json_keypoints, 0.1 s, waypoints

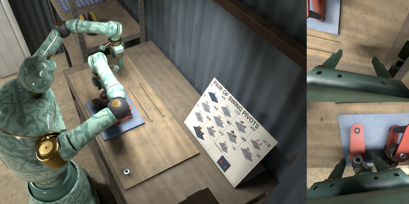R 416 84 132, 0 0 -100, 24 -97 1, 74. L 563 261 157, 0 0 -100, -4 100 0, 90. Base. Camera 207 -960 1233, 28 59 -75, 90 -44 -1
{"right": {"points": [415.5, 84.8, 252.3, 404.2, 129.8, 132.0, 427.1, 38.6, 132.5]}, "left": {"points": [563.4, 260.5, 276.5, 561.0, 315.4, 156.6, 565.4, 205.8, 156.5]}, "base": [0.0, 0.0, 0.000]}

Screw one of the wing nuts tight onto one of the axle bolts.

{"right": {"points": [415.7, 84.8, 252.5, 384.6, 120.0, 132.4, 446.1, 48.9, 132.5]}, "left": {"points": [562.3, 259.9, 276.6, 560.2, 314.5, 156.5, 564.5, 204.9, 156.7]}, "base": [-0.4, 0.2, 0.000]}
